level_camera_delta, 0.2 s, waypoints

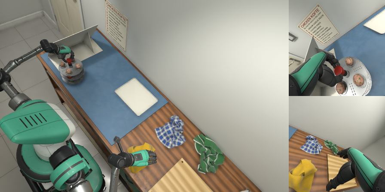R 132 1050 246, 23 97 6, 93 -24 28, 96, tips 15 -12 123, 21 106 124, 4 106 125, -13 107 122, -28 104 102. L -400 1133 942, 0 100 0, -68 1 -74, 28, tips 17 -26 124, 23 -68 125, 6 -68 125, -10 -40 61, -21 -39 55. Base. Camera 1354, 11 85 51, 99 -13 0

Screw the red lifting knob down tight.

R500500500t500500500 L500499500500547499485t499487497i499505498m500506498r500500499l500499498 B500500500
